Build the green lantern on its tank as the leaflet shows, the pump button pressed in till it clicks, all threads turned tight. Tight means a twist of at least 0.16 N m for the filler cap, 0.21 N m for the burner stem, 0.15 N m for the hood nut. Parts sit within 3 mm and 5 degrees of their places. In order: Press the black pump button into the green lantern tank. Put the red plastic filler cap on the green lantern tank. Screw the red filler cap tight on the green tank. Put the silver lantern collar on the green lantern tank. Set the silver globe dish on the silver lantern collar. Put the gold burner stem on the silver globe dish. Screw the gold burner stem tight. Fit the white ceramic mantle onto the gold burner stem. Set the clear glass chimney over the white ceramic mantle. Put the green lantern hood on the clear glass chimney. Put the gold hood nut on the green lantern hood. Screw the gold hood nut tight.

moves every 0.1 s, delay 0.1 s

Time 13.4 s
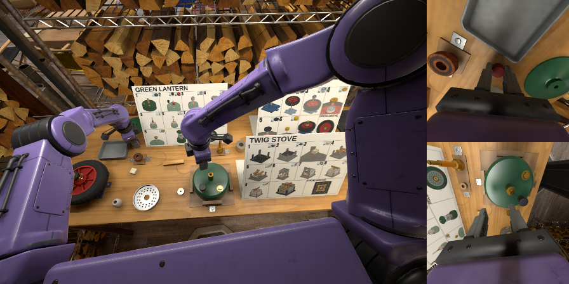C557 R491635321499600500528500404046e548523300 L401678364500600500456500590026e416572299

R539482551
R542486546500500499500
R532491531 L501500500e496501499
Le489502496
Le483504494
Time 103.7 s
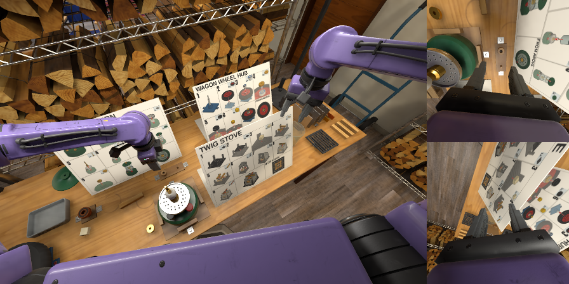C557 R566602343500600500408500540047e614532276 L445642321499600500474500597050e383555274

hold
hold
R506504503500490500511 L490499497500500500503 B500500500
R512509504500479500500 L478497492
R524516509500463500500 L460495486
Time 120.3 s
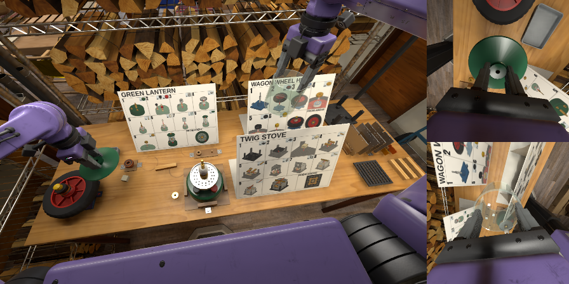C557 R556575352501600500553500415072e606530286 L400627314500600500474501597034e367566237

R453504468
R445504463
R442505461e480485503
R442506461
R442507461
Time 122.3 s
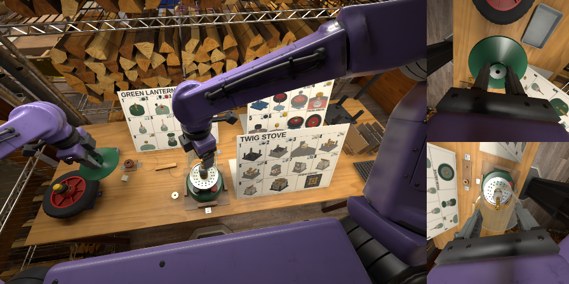C557 R492612309501600500553500415072e565519297 L400627314500600500474500597034e367566237

hold
hold
hold
hold
R500506501
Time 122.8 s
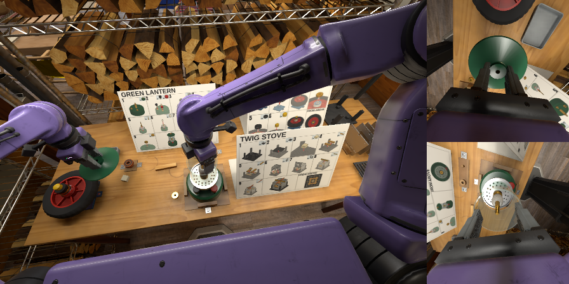C557 R492618309500600500553500415072e563521299 L400627314500600500474500597034e367566237

R500512502
R501516501
R501514501
R501511500
R500509500
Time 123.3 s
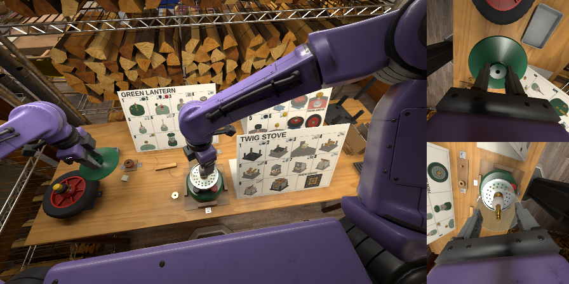C557 R492623310500600500553500415072e562522300 L400627314500600500474501597034e367566237

R500509499
R500509499
R500506499
R501503500
hold
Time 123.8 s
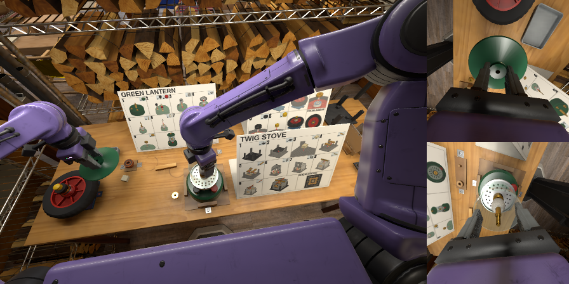C557 R492627310500600500553500415072e560523301 L400627314500600500474500597034e367566237

hold
hold
R500501500500500500490
R500501500500500500490
R500500500500500500496
hold
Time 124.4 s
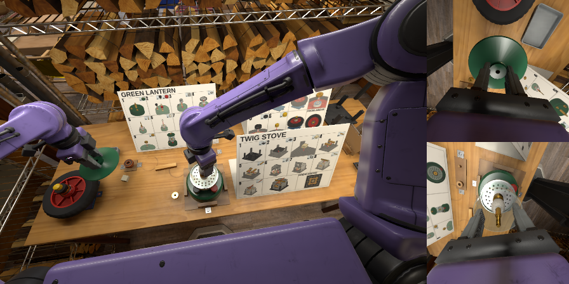C557 R492627310500600500553500415060e560523302 L400627314500600500474501597034e367566237

R500497500 L502499500500499500500
R500489500 L510496499500492500500
R501478500 L522493499500483500500
R504466501 L538488498500472500500
R510459505e525490489 L551485498500464500500
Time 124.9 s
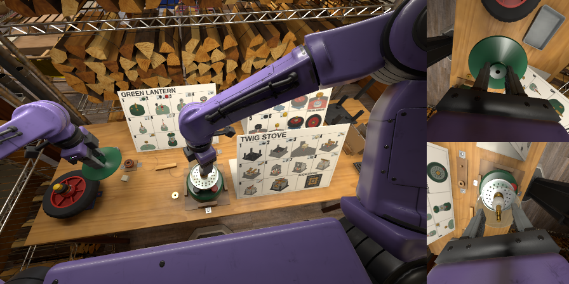C557 R492622310500600500553500415058e561522300 L405626314500600500463500593034e367565238

R519458515 L560484497500460500500
R528462526 L563483497500459500500
R533470539 L565483497500459500500e519464535
R534477549 L565483497500460499500
R532486555 L564483497500462499500
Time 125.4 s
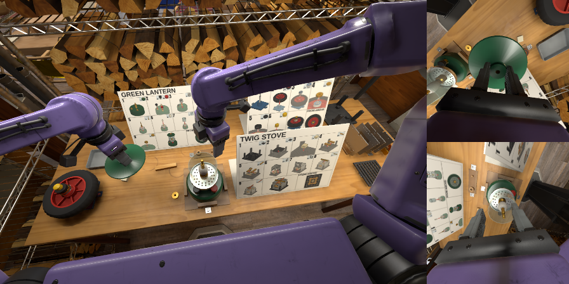C557 R501606319500600500553500415058e574520296 L430619313499600500417499556034e372552251

R530494558 L564482497500463499500
R528502559500500500500 L563480497500465499500e541458532
R527508559e508522517 L564479497500466499500e545460529
R528515558 L562479497500468499500e547463524
R528522556 L559480497500470499500e549466520
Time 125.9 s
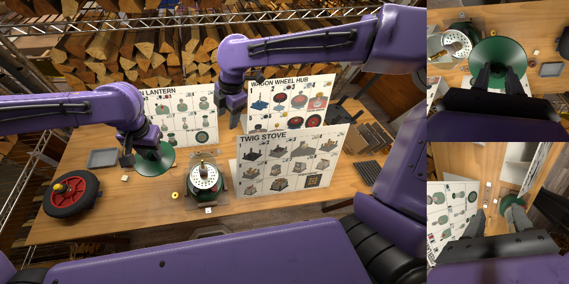C557 R513605344500600499553500415058e582526300 L457611311500600500400500506034e388534265

R528528554 L550483498500475499500e542472513
R527532551 L538487498500480499500e533480509
R527536546 L522492499500488499500e520489504
R525538541 Le509495501
R521535531 L502498500500498500500
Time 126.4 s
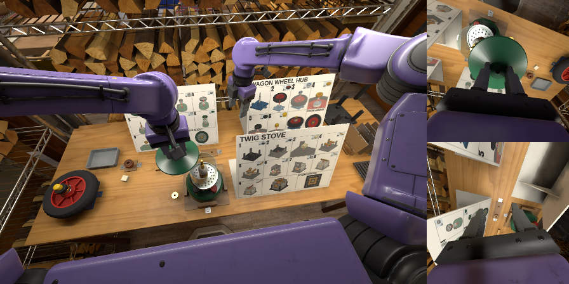C557 R525618366500600499553499415058e582538308 L474605310500600500403500475034e404523271

R516528522
R510517511
hold
hold
hold
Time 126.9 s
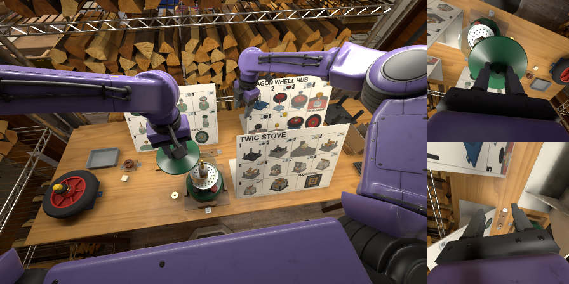C557 R531626373500600500553500415058e582545312 L474605310500600500404500474034e406522271

R499500500
hold
L500500500
R499500500
hold
R498500501
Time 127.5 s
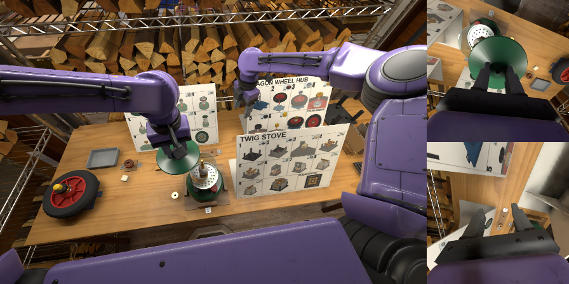C557 R531627373500600500553500415058e582545312 L474605310500600500404500474034e406522271

hold
hold
hold
hold
L510500499
L522500499
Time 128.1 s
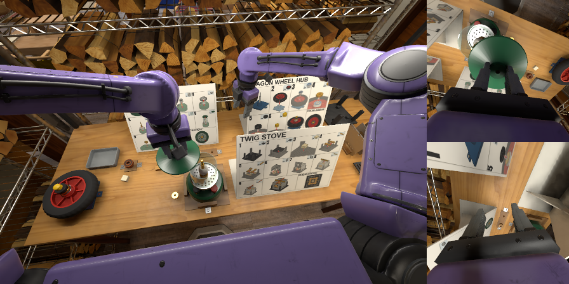C557 R530627373500600500553500415058e582545312 L474605310500600500404500474034e406522271

L536501498e528496515
L543501498e533497517
L539504498e530500516
L530507498
L517512499
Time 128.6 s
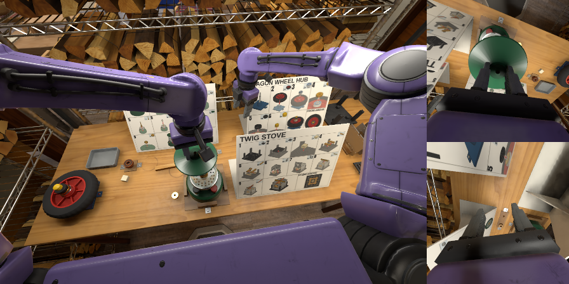C557 R530627373500600500553500415058e581545312 L489606310499600500404499474034e417521276

R499499499 L507516499
L501517500
L500515500
L500512500
L500511499
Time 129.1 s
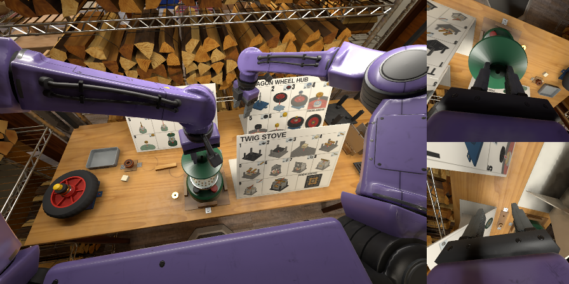C557 R531627373500600500553500415058e582545312 L492613310500600500404500474034e422522280

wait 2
L500500500
L500500500
hold
L500501500
L500505500
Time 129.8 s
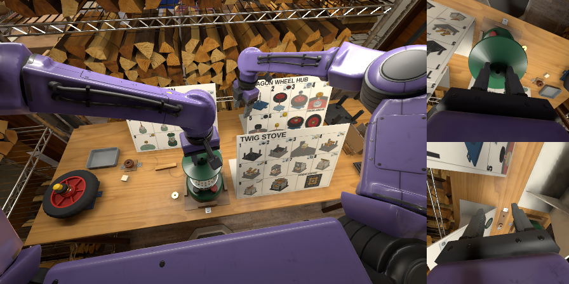C557 R531627373500600500553500415058e582545312 L492615309500600500404500474034e423523281

L500511500e500506506
L500514499
L500513500
hold
L499503500
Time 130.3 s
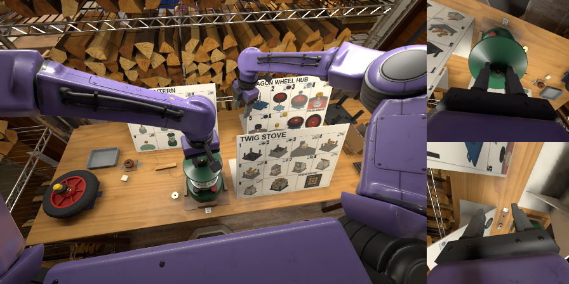C557 R531627373500600500553500415058e582545312 L492619309500600500403500474034e423525283

hold
hold
hold
L500501500500500500520
hold
hold
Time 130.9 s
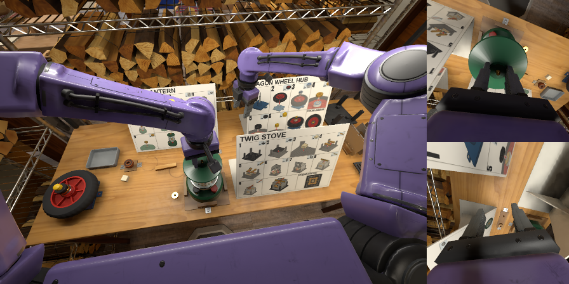C557 R531627373500600500553500415058e582545312 L492620310500600500403500474046e423525283

hold
L500494500
L500483499500501500500
L493472499500506500500
L482465498500514500500e472496485
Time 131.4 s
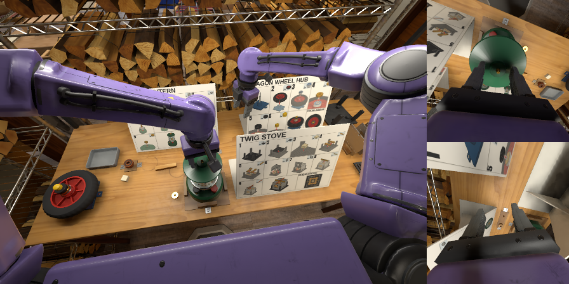C557 R531627373500600500553500415058e582545312 L492617309500600500403500474054e423524282

L467467499500527500500e456505485
L451475502500539500500e443517485
L441492505500550500500e437530487
L437509506499556500500e437541488
L441527505499557501500e445548491
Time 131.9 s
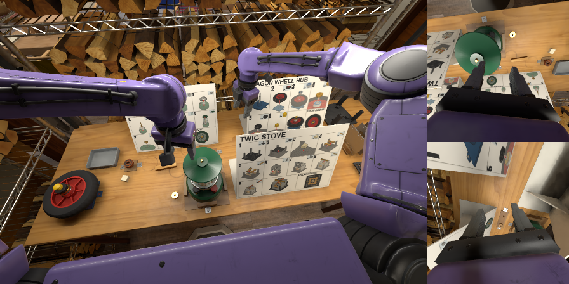C557 R531627373500600500553500415058e582545312 L475607310501600501403501523054e404527276

L448541503500553501500e454550491
L459553499500547501500e464549494
L469561495500539501500e474546497
L480565490500531501493e482542501
L488567487500523501500e490538505
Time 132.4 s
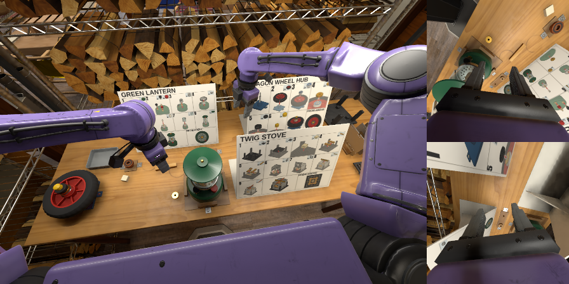C557 R531627373500600500553500415058e582545312 L456626311501600500442501581054e385548272

L497567484500516501500e497534510
L503566481501510500500e503532513
L509564479e507531516
L513562477501500500500e511532519
L515555479500498500500
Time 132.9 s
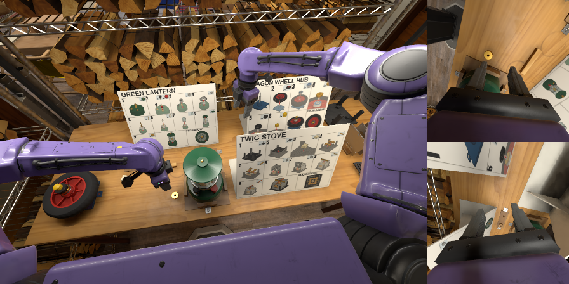C557 R531626373500600500553500415058e582545312 L455654303500600500459500591047e383563276

L513545483
L509530489
L505516494
hold
hold
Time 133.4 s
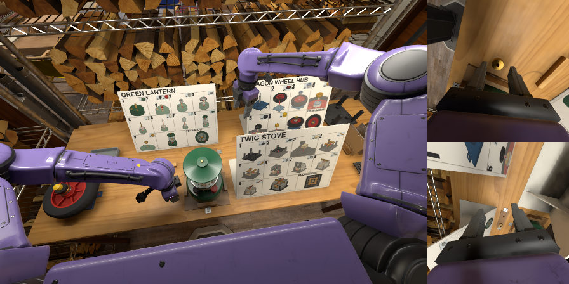C557 R531627373500600500553500415058e582545312 L460670298500600500457500590047e389572283

hold
L500510500
L500519501
L500524501e504517503
L499521501
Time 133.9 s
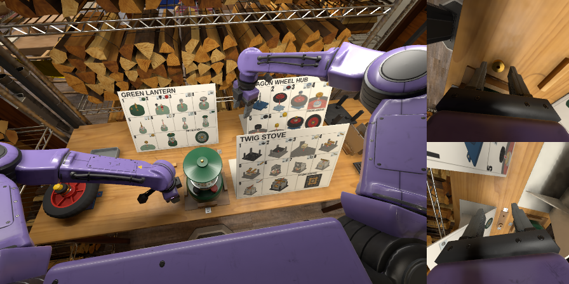C557 R531627373500600500553500415058e582545312 L460674298500600500457500590047e389574284

L499514500
L500506500500500500474
hold
L500500500
L500500500
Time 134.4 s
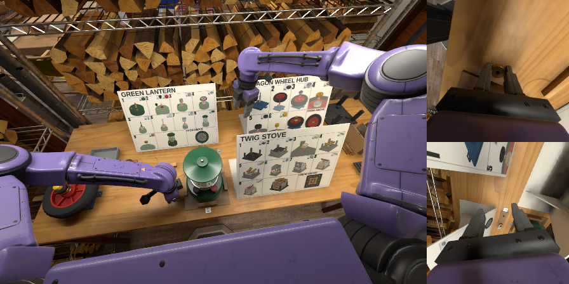C557 R531626373500600500553500415058e582545312 L460678298500600499457500590029e390578285

L500498500
L499490501501499500500
L497478502501498500490
L493464507500496500500
L488452512500494500500e485472484
L485443516499492500500e482469479
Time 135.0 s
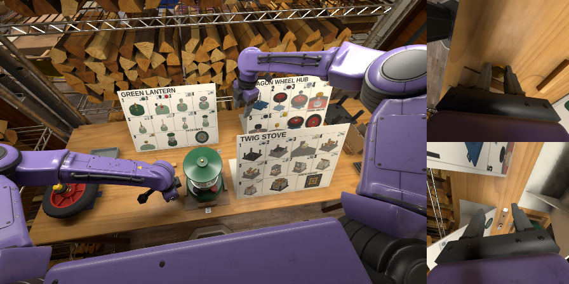C557 R531626373500600500553500415058e582545312 L459672299500600500455500589029e388573283

L484437518500490500500e482468476
L487434518499487500500e488466479
L491433516500485500500e491466480
L497432514499481500500e498465485
L503432512499476501500e502463489
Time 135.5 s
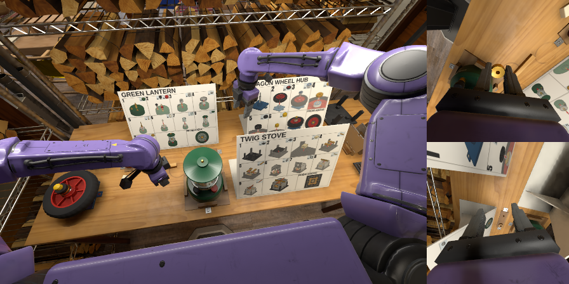C557 R531627373500600500553500415058e582545312 L453646306501600500441500581029e382560274

L512433509499470501500
L522436505500464500500
L535442500500458500500
L546450495500453500500e539451508
L556463492499451500500e549453513
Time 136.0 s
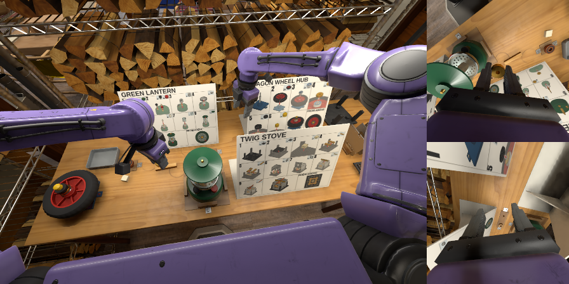C557 R531627373500600500553500415058e582545312 L459618309500600501412500547029e387542271

L559476491500451500500e554458513
L552490494500457499500e551467511
L540498497500465499500e541477508
L524502499500478499500e525489505
Le511495503
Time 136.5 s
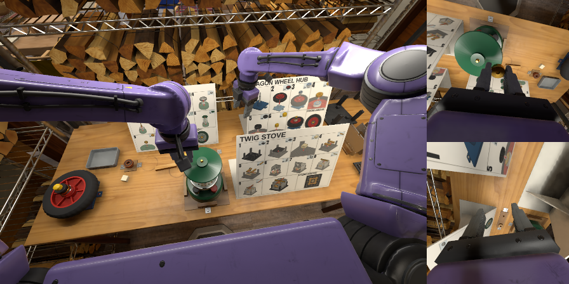C557 R530627373500600500553500415058e581545312 L480608307499600500402499482029e408525276

L502501499500497499500
hold
hold
L511501504
L520502507
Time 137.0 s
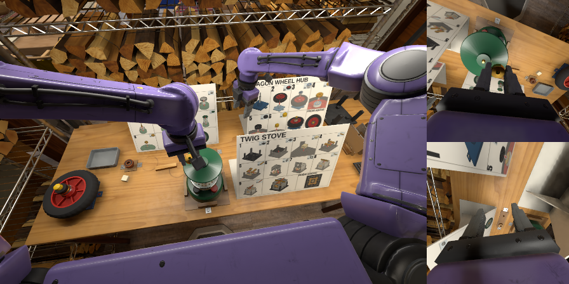C557 R531627373500600500553500415058e582545312 L483609306500600500404500473029e411524277

L525505509
L523508508
L515511505
L506513502e506507508
L500514500
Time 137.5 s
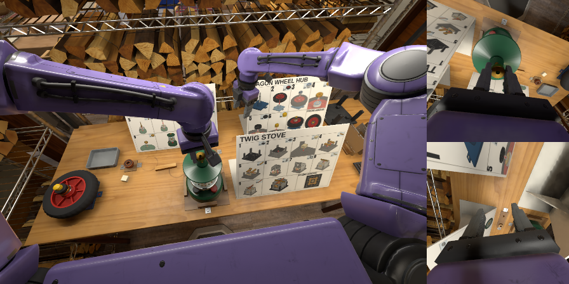C557 R530627373500600500553500415058e581545312 L491611309500600500404499473029e419524281

L499513499
hold
hold
hold
L500502500500516500500
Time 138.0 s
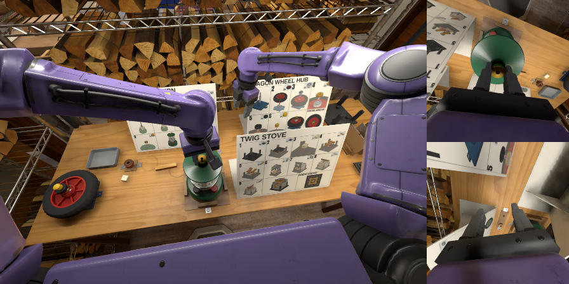C557 R531626373500600500553500415058e582545312 L492615310500600500404500473029e420526283

L500502500500533500500e491516510
L500502500500553500500
L500502500500565500500e484531517
L500501500500572500500
L500501500500575500500e485536516
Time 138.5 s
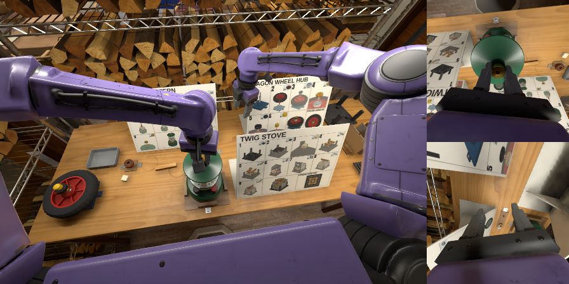C557 R531627373500600500553500415058e582545312 L492615310500600500403500523029e416532286

L500501500500575500500
L500501500500575500500e489538514
L500501500500575500500
L500501500500575500500e492536511
L500501500500575500500
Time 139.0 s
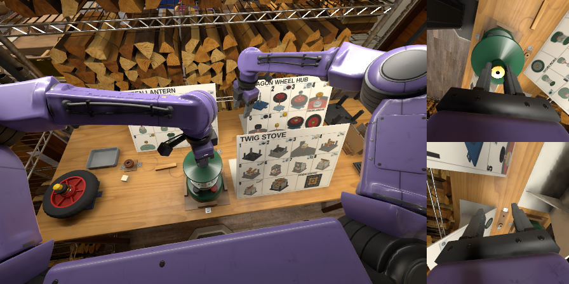C557 R531627373500600500553500415058e582545312 L492615310500600500477500597029e411547292

L500501500500575500500e495534508
L500501500500575500500
L501501500500575500500e499536507
L501501500500575500500
L501501500500575500500e500536505
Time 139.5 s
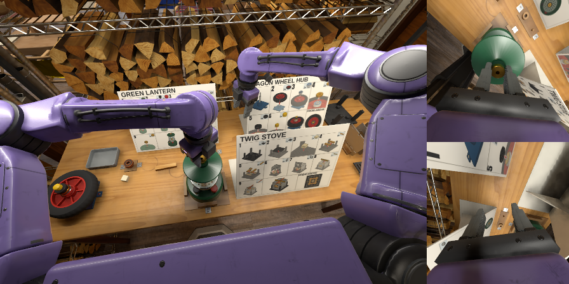C557 R531627373500600500553500415058e582545312 L492615310500600500577500564029e409560295

L501501500500575500500
L501501500500575500500e504535503
L501501500500575500500
L501501500500575500500e506537501
L501501500500575500500
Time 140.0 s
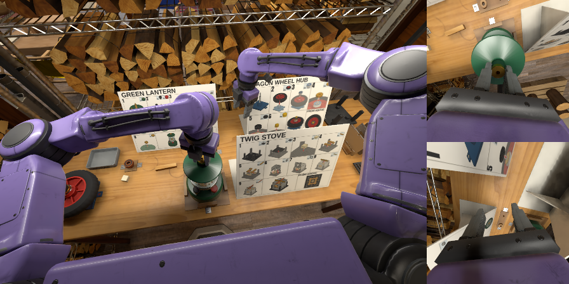C557 R531627373500600500553500415058e582545312 L492616310500600500592500460029e410575297

L501501500500575500500e508536499
L501501500500575500500e508527499
L501501500500573500500
L500501500500565500500
L500501500500553500500
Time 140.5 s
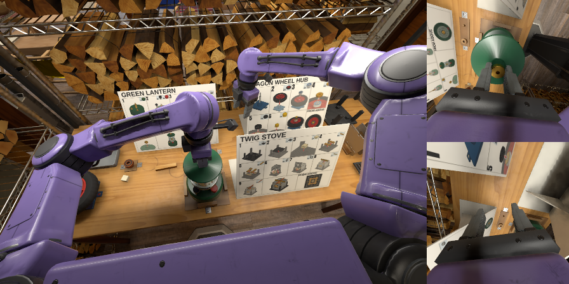C557 R531627373500600500553500415058e582545312 L492616310500600500505500400029e413587297

L500501500500534500500
hold
hold
hold
hold
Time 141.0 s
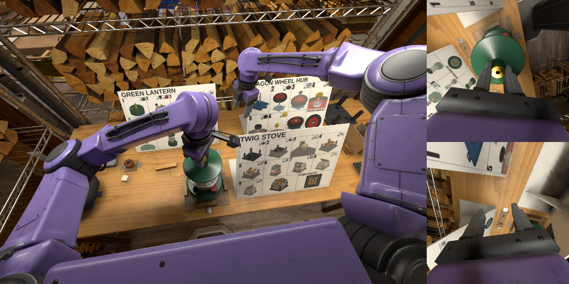C557 R531627373500600500553500415058e582545312 L492616310500600500457500409029e415591297

L501501500500500500512
hold
L500500500
hold
L499499500500492500500
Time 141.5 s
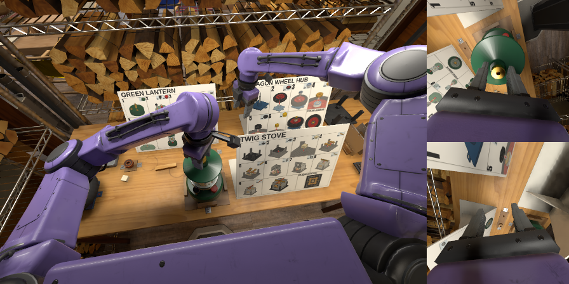C557 R531627373500600500553500415058e582545312 L492616310500600500457500410041e415591297

L500499500500476500500
L500500500500457500500e494483502
L500500500500441500500
L500500500500432500500e492472502
L500499500500427500500
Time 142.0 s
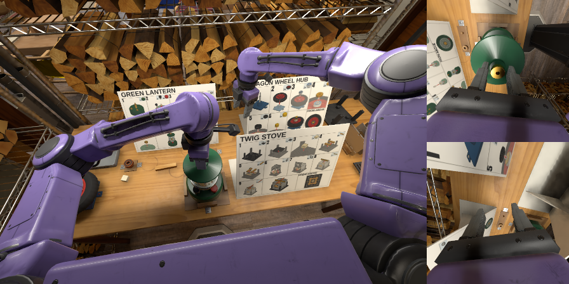C557 R531627373500600500553500415058e582545312 L492616310500600500508500400041e413586297

L500499500500426500500e492469500
L499499500500426500500
L500499500500426500500e494469498
L499500500500426500500e495469497
L500500500500426500500e498470497
